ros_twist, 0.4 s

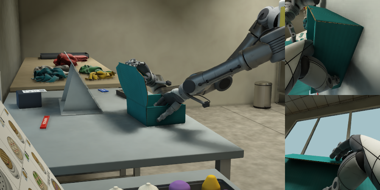R 788 -203 960, 66 73 -20, 30 -1 95, 75, tips 11 5 134, 25 94 136, 7 99 136, -11 107 130. L 747 7 811, 69 0 -72, 1 100 1, 4, tips 17 -41 133, 24 -61 135, 6 -61 135, -11 -61 131. Base. Camera 1226 1448 1182, -27 -95 -18, -96 27 0

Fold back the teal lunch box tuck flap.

right_twist: {linear: {x: -0.002, y: 0.000, z: -0.002}, angular: {x: -0.01, y: 0.02, z: 0.00}}
right_gripper: {position: 0.073}
right_thumb: {thumb_x: 0.000, thumb_y: 0.000, thumb_z: 0.000}
right_index: {index_x: 0.000, index_y: 0.008, index_z: -0.001}
right_middle: {middle_x: -0.001, middle_y: 0.001, middle_z: -0.003}
right_ring: {ring_x: 0.000, ring_y: -0.023, ring_z: 0.002}
left_twist: {linear: {x: 0.000, y: 0.000, z: 0.000}, angular: {x: 0.00, y: 0.00, z: 0.00}}
left_gripper: {position: 0.000}
left_thumb: {thumb_x: 0.000, thumb_y: 0.000, thumb_z: 0.000}
left_index: {index_x: 0.000, index_y: 0.000, index_z: 0.000}
left_middle: {middle_x: 0.000, middle_y: 0.000, middle_z: 0.000}
left_ring: {ring_x: 0.000, ring_y: 0.000, ring_z: 0.000}
cmd_vel: {linear: {x: 0.000, y: 0.000}, angular: {z: 0.000}}
